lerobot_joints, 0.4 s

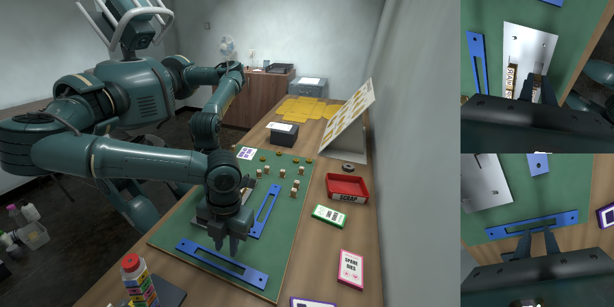R joints 101 45 -113 81 -80 77 -58, 537 -293 78, 0 0 -100, 100 2 0, 26. L joints 99 -14 -104 69 -76 78 -9, 413 -150 90, 0 0 -100, -100 -1 0, 16. Torso joints 340. Base. Camera 697 -571 511, -40 77 -51, 89 45 -2
{"right_j1.pos": 101.1, "right_j2.pos": 44.9, "right_j3.pos": -112.8, "right_j4.pos": 80.6, "right_j5.pos": -79.8, "right_j6.pos": 76.7, "right_j7.pos": -57.9, "right_grip.pos": 23, "left_j1.pos": 98.8, "left_j2.pos": -13.7, "left_j3.pos": -104.1, "left_j4.pos": 69.2, "left_j5.pos": -76.1, "left_j6.pos": 78.2, "left_j7.pos": -9.0, "left_grip.pos": 14, "t1.pos": 339.5, "forward.pos": 0.0, "left.pos": 0.0, "turn_left.pos": 0.0}

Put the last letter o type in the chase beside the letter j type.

{"right_j1.pos": 101.1, "right_j2.pos": 44.9, "right_j3.pos": -112.8, "right_j4.pos": 80.6, "right_j5.pos": -79.8, "right_j6.pos": 76.7, "right_j7.pos": -57.9, "right_grip.pos": 23, "left_j1.pos": 98.7, "left_j2.pos": -13.7, "left_j3.pos": -106.7, "left_j4.pos": 72.1, "left_j5.pos": -78.9, "left_j6.pos": 74.6, "left_j7.pos": -6.0, "left_grip.pos": 0, "t1.pos": 339.7, "forward.pos": 0.1, "left.pos": 0.0, "turn_left.pos": 0.0}
